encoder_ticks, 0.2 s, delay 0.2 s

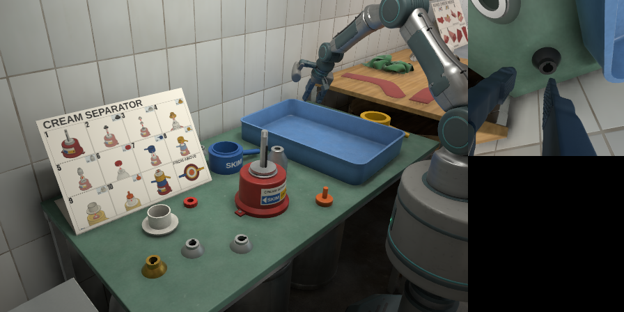R joints 33 45 82 9 25 15, 674 -397 68, 42 -20 -88, 76 61 23, 46. Torso joints 103. Base. Camera 36 1102 637, 50 -73 -47, -83 -56 0
2422,2563,2984,2145,2330,2214,46,103,0,0,2048

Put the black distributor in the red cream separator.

2437,2549,3014,2358,2368,1819,46,103,0,0,2048
